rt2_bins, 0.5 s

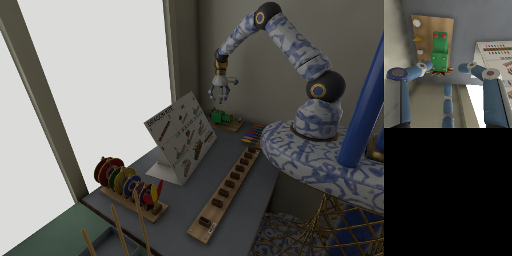R 577 -157 186, 2 0 -100, 31 95 1, 55, tips 0 -43 146, 27 16 144, -27 16 144. Base. Camera -22 799 592, 58 -67 -46, -77 -63 -4

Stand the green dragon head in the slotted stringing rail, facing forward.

0 143 112 89 129 127 114 109 128 131 129 128 128 128 128 128 128 128 128 128
